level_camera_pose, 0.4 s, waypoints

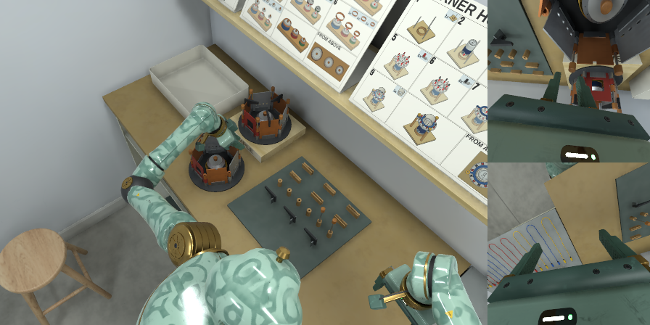R 313 846 224, 0 100 0, -45 0 90, 110. L -32 1025 836, 50 84 21, -38 -1 93, 30. Base. Camera 1169, -1 81 59, 100 1 0
R578712306500600500455500590110 L492756459550584521462499593030 B500500500

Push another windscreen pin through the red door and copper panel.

L502749450550584521463499593030
